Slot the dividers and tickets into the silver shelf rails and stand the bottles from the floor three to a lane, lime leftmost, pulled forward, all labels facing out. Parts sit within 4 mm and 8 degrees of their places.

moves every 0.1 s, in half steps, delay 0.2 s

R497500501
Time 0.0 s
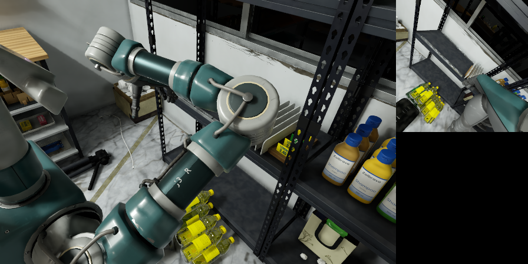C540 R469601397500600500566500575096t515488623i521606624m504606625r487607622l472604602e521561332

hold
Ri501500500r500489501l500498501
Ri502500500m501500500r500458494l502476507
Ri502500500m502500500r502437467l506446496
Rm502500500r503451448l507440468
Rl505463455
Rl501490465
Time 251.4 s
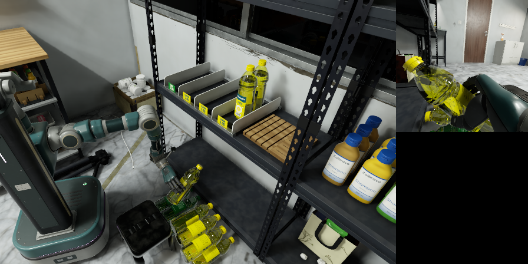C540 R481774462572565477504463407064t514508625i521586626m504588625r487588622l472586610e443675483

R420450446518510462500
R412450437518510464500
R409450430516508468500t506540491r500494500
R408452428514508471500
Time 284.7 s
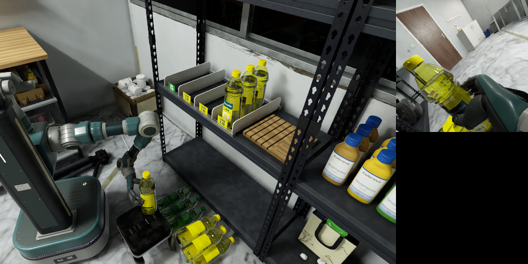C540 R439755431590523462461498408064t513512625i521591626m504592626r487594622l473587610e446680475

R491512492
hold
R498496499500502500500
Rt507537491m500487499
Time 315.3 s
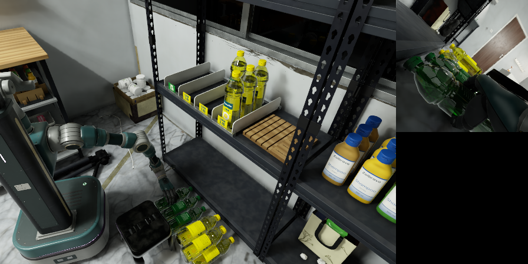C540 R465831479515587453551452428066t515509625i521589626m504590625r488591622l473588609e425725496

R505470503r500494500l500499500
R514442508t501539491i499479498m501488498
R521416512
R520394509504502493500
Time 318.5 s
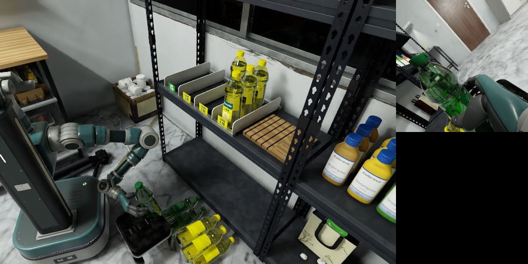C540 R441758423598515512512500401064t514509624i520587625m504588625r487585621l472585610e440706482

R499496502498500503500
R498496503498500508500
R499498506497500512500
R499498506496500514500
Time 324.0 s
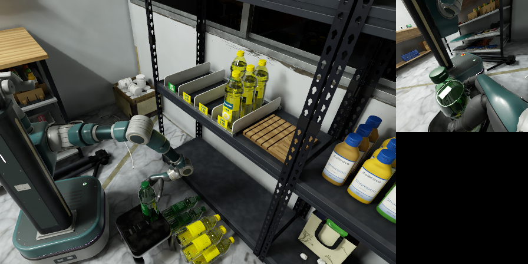C540 R445752428460558429413501549086t515497624i521598625m504599625r487599622l473597606e443660441

Rt500509500i500489500m500488500r500490500l499490503
Rt500512500i500489500m500488500r500488500l500487502
Rt500512500i500489500m500488500r500488500
Rt500499500i500499500l500498499
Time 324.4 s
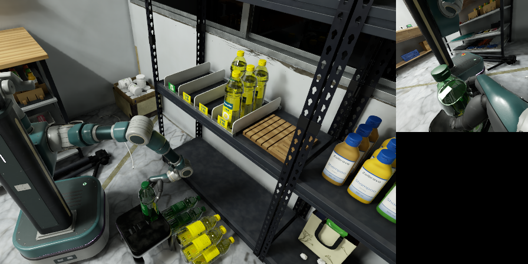C540 R445753427460558429413500549069t515506625i521590626m504591625r487592622l473586610e444660441

Rt501514499i500494500m500498500r500497500l499505499
Rt502530496i500487499m501495499
Rt503541492i500481499m501492499r500501500
Rt502538492m500490499
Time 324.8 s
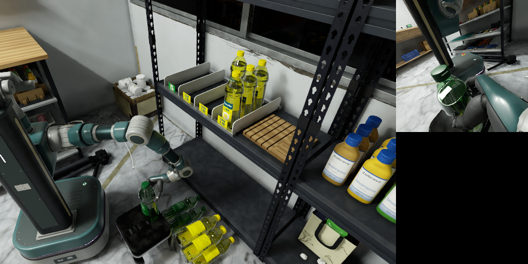C540 R445753426460558429413501549063t515509624i521587626m504587625r487583622l472585609e444660441

R499494502t502539490i499477497m500486498r500496500l500497500
R499470502i499476497r500495500
R498442503500498500500t503537491r501494499
R505422515499488502500t506537491r501493499e483452497
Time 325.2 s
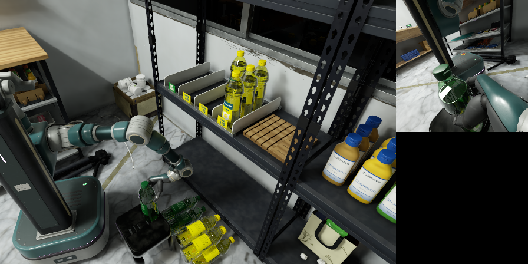C540 R445751427461559429413501549060t512512624i520587625m503588625r487584622l472583609e443659440

R518420533499474502500e487460511
R529452554500456500500
R533488566500444500500t507536491i500478498m501487498
R534512569499438502500
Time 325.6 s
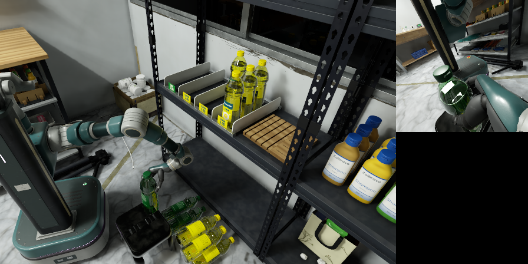C540 R449737433475559423405501531060t513512625i520586625m503587625r487582621l472582609e440650443

R532516565499436502500e516530551
R530518559500436500500t505535492i500479498m501488498
R531518558501438498500
R529518557500438500500
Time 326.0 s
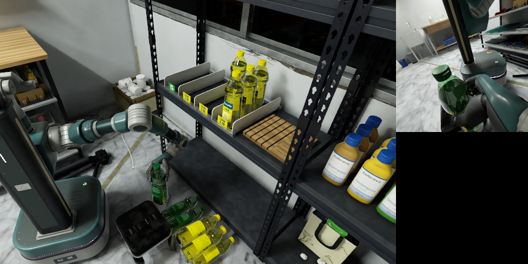C540 R459741447513559420401500484060t515511625i520586626m503587625r487582621l472582609e443654453

R529518554500436500500
R527516553500436500500
R526512555500438500500e505522524
R523506555500438500500e503518518
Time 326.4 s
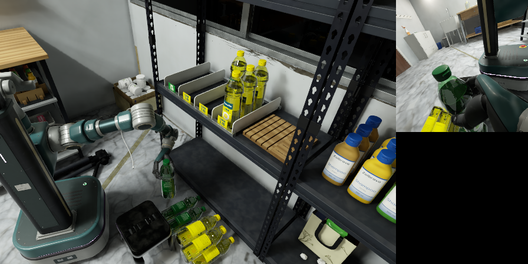C540 R467746459548559435420500440060t515511625i520586626m503587625r487582621l472582609e444658461

R520502558501436498500e502510513
R514492559501436498500
R507484564500436500500
R500474567500436500500
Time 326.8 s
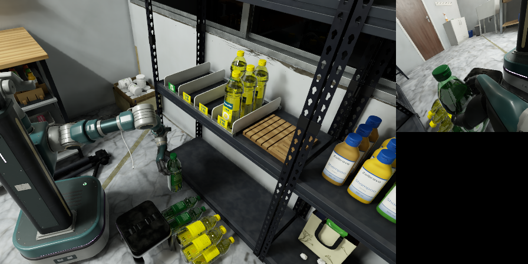C540 R473748473573559465456500410060t515511625i520587626m503587625r487582621l472582609e444660464

R493464572501438498500
R485448577501438498500
R476438581500438500500
R465426579500442500500e491472476
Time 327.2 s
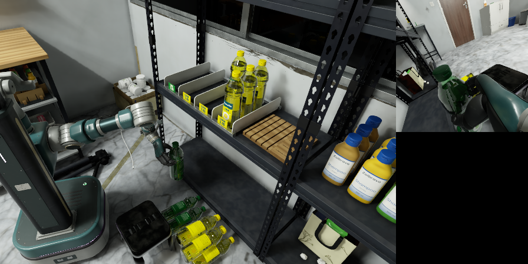C540 R473741490581559502502500400060t515511625i520587626m503587625r487582621l472582609e443655463

R457420577501446498500e490472473
R452414574501452498500
R450412570500456500500
R446410565502460501500
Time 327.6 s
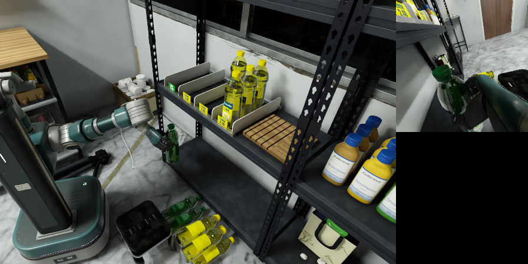C540 R464725509573559534542500409060t515511625i520587626m503587625r487582621l472582609e441649458

R446408561503464499500e478458487
R444408560501466498500e476456493
R442408559501466498500
R442404556502466501500
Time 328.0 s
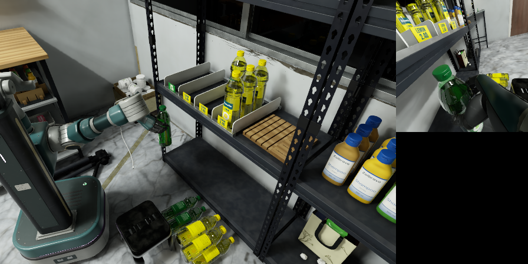C540 R454708522563559551563500422060t515511625i520587626m503587625r487582621l472582609e438643455

R445400554502466501500t506535492r500495500
R449396551503468499500
R451394548503470499500
R456390544503470499500
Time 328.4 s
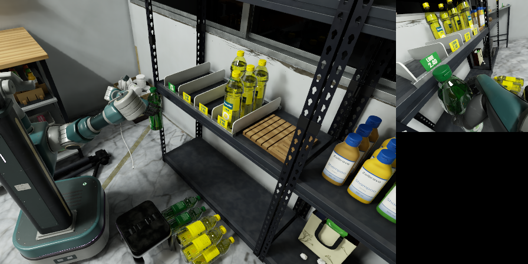C540 R441689535548559565580500441060t515511625i520587626m503587625r487582621l472582609e435637452

R461386540503472499500
R469378528503476499500
R479374516503478499500e495496481
R500374496503486499500e501504475
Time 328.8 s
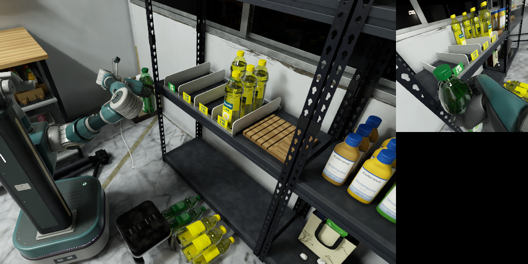C540 R432666545533559573591501458060t516511625i520587625m503586625r487581622l472582609e432634450

R519380476e494498466
R539390458503502499500t503535492e489494456
R553400445501508498500
R568410447501512498500
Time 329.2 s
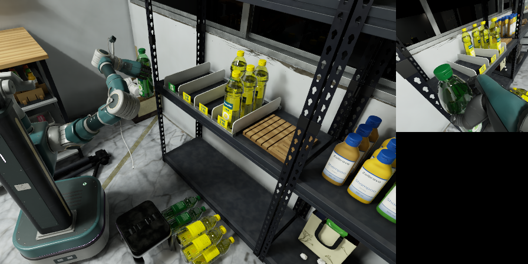C540 R433640543527559576594501466060t516511625i520587625m503586625r487581622l472582609e431632445

R580416459501512498500
R592428485503510499500
R599440509503508499500
R601464541501506498500
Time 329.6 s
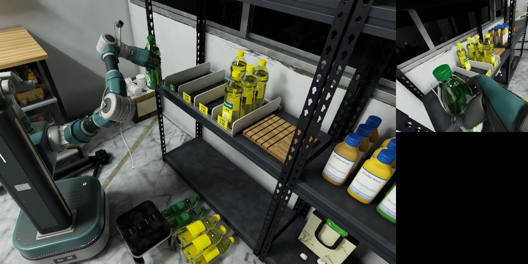C540 R450622533533559574591501458060t515511625i520586626m503586625r487581622l472582609e428631437

R598482562501504498500
R595498576
R592504577
R589512578
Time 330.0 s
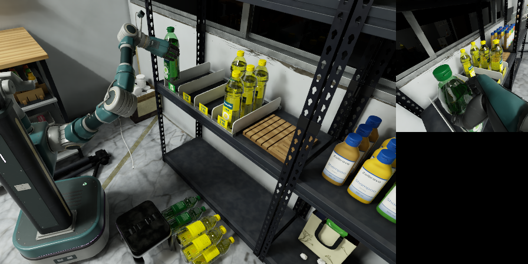C540 R475616545535559572590501455060t515511625i520586625m503586625r487582622l472582609e429629449

R587518577
R583528572
R577532563
R562532552
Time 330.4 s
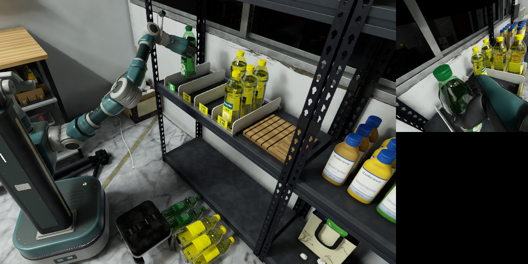C540 R495621561535560572590501456060t515511625i520586625m503586625r487582622l472582609e430631467

R548530540
R532524528
R519518518503502499500
R508508510
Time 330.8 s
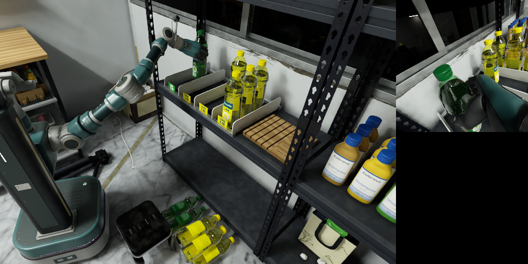C540 R507629571536559572590501455060t515511625i520586626m503586625r487582622l472582609e429635480

R502502501
R497496498
hold
hold
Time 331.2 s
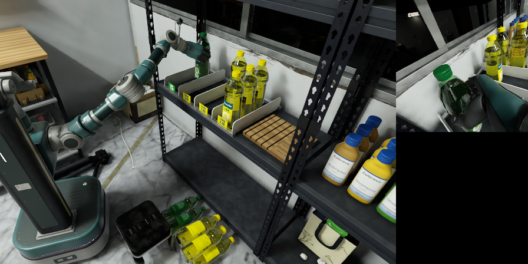C540 R509631572536559572589501455060t515511625i520586626m503586625r487582622l472582609e429636482

hold
hold
R495492493
Rt503535492
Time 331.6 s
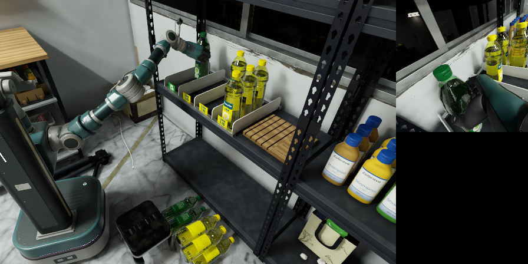C540 R509631572536559572589501455060t515511625i520586626m503586625r487582622l472582609e429636482

hold
hold
R498498499499498497500
R501502503500498496500
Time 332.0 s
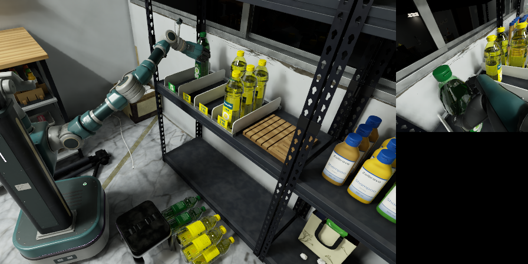C540 R508631572536559572589501455060t514511625i520586626m503587625r487582622l472582609e429636481

R502508504500498496500
R501510503499498497500
R500508500
R498506496
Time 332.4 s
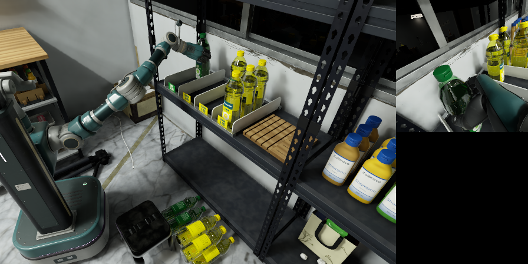C540 R509633573536558573590499456060t514511625i520586626m503586625r487582622l472582609e430637481

R496502495
R498504496t504527495i501484499m501491498r500497500
Rt501509500i500495500m500497500r500499500
Rt500499500i500501500m500501500r500501500
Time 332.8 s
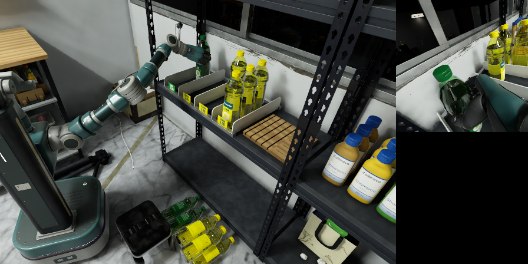C540 R509636574536559572590498456060t514511625i520586626m503587625r487582622l472582609e431638481

Ri500501500m500501500r500501500l500502500
Rt501500500i500502500m500502500r500502500l500503500
Rt501499500i500501500m500502500r500502500l500503500
Rt501495499i500505500m500505500r500506500l500507499
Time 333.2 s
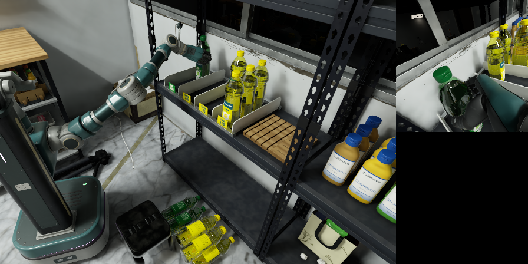C540 R509636574536558573590498456066t513508625i520590625m503589625r487584622l472584609e431638481

Rt501488499i500508500m501511499r501511500l500510497
Rt501490500i501511500m501512500l500509497
Ri501506500m501505500
Rt500499500i501499500m500498500
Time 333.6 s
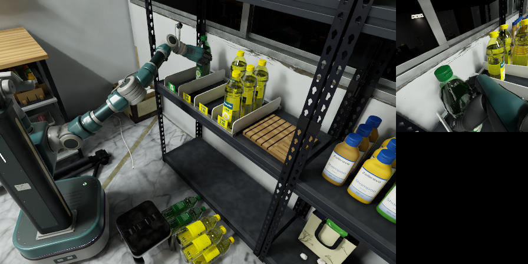C540 R509636574536558573590498456082t514500624i520597625m503597625r487593622l472593607e431638481

Rt500501500i500495500m500495500
Ri500495500m500496500
hold
hold
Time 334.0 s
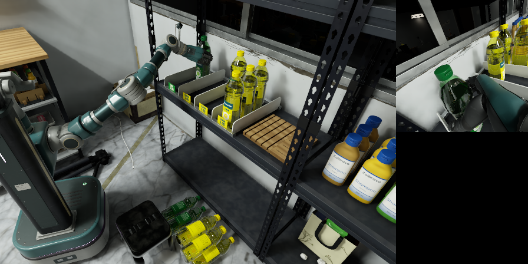C540 R509636574536558573590498456083t515498624i521596625m504596625r488596622l472596606e431638481

Rm500499500
hold
hold
R499500497
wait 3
R502500497t500502500r500498500l500499501
R505504499t500508501i500497500m500498500r500495500l500496502
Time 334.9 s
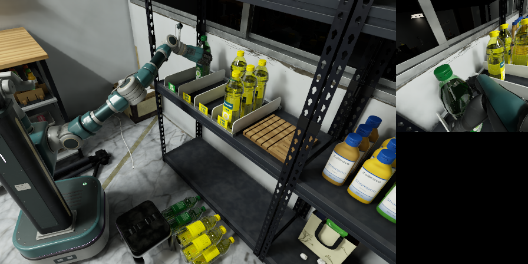C540 R509636574536558573590498456083t515498624i521596626m504595625r488596622l472596606e431638481

R504504498t500503500i500498500r500499500l500491503
Rt500506500i500494500m500493500r500495500l500490502
Rt500509500i500489500m500488500r500490500l500493501
Rt500511500i500489500m500488500r500489500l500495500
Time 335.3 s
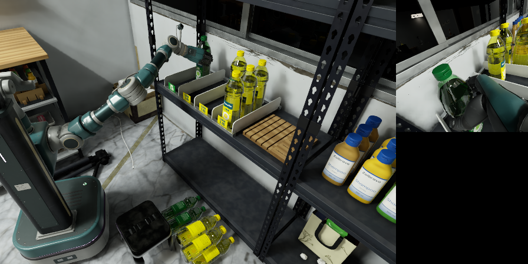C540 R510637574536558573590498456074t515503625i521592626m504592625r488592622l472588609e432639481

Rt500501500i500494500m500501500r500490500l500495500
Rt501514499i500495500m500497499r500499500l500501500
Rt501529496i499488500m500493499
Rt502540492i499481499m500489499
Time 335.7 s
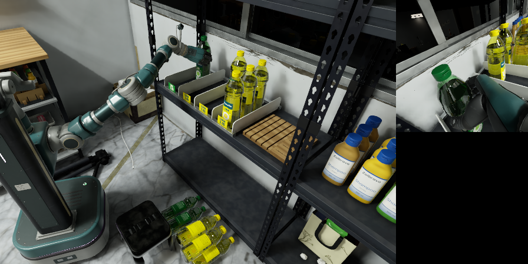C540 R511637573536558572590498456065t515507625i521586626m504587625r488582622l472582609e432639481

Ri499480498r500495499
Rt503538491i500477497m501485498r500494499l500497500
R499494497i500476497r500494499
R499490497t503538491i500477497r500494500l500497500
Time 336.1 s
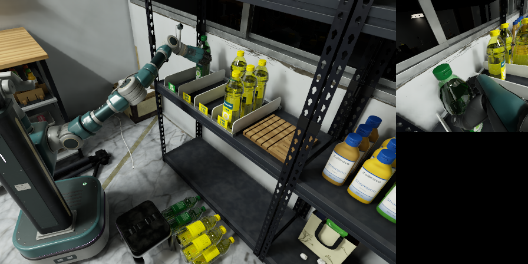C540 R510637574536558573590498456061t515511624i521586626m504587625r487583622l472585609e431639481

R496486500
R492484502
R492488502501502498500
R494496499t505538491i499479498m500487498r501494499e504510505
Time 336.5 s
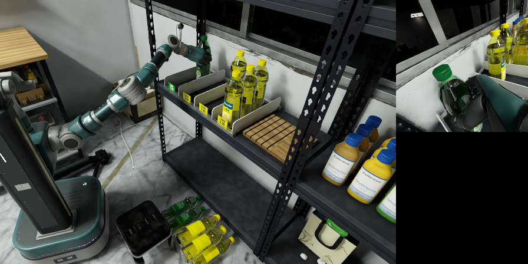C540 R510637574536559572590498456060t513510625i521585625m504586625r487582622l472582609e431638482

R496502495t506537492
R497502494t504528496i500485499m500490499r501496499
R497502498t500510500i500495500m501497500r500499500
Rt498500500i501500500m500501500r500501500l500501500
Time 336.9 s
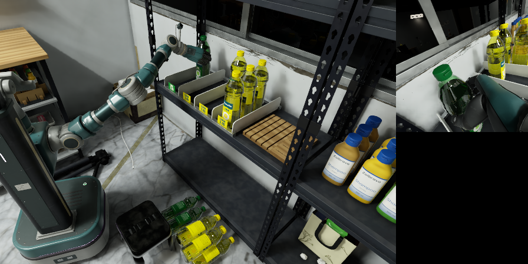C540 R510637574537558572589498455061t515510625i521586626m503586625r487581621l472582609e431639482

Rt498499500i500501500m500501500r500502500l500502500
Rt499499500i500501500m500502500r500502500l500503500
Rt499499499i500501500m500502500r500502500l500503500
Rt500495499i500504500m500505500r500506500l500506500
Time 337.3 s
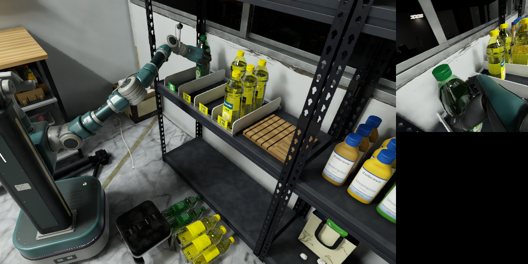C540 R510637575537558572589498455066t514508625i521589626m503589626r487584621l472583609e431639482

Rt500489500i500510500m500511500r500511500l500509498
Rt501491500i500511500r500510500
Ri500505500m501504500l500506498
Rt501500500i500498500m501498500
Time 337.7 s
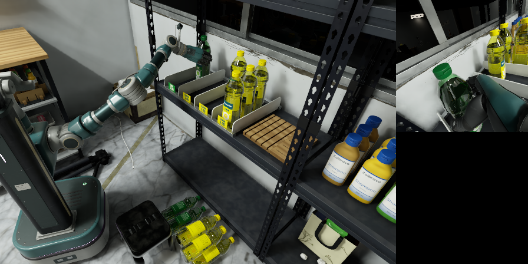C540 R510637575537558572590498456086t514498624i521600626m503599626r487594622l473591608e431639482

Ri500495500m500496500
Ri500496500
hold
hold
R489478480t500496500i500504500m500503500r500504500l500504498
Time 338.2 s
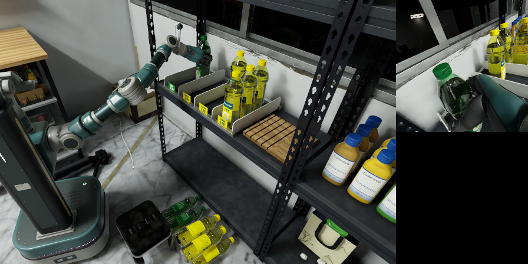C540 R510637575537558572590498456083t515498624i521595626m504596626r487596622l473595607e431639482

R478456459500498500500i500505500m500504500r500505500l500505498
R462436438500492500500
R448434426500488500500
R432452418497490505500
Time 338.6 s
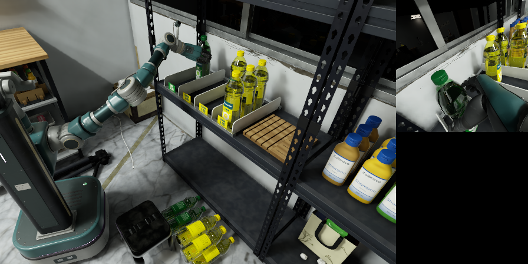C540 R506631569536558573590498457090t514494624i521600626m504599626r487600622l473598605e432638478

R419480416496494511500
R413512419494504515500
R414536422492514518500
R415552427490520522500
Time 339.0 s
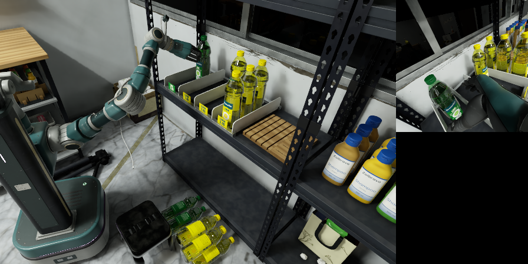C540 R489625549530562573592503460091t515494624i521600626m504600626r487601622l472600605e434636454

R420562430487522522500e500508456
R432576435484518519500
R445590440483514518500
R457602447482510515500
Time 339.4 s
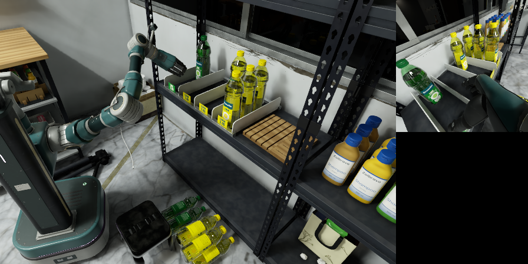C540 R472638534530571563584512447091t515494624i521600626m504600626r487601622l472600605e434638443

R467608453480506511500
R476612458478502510500
R484614460478500510500
R489616463481498509500
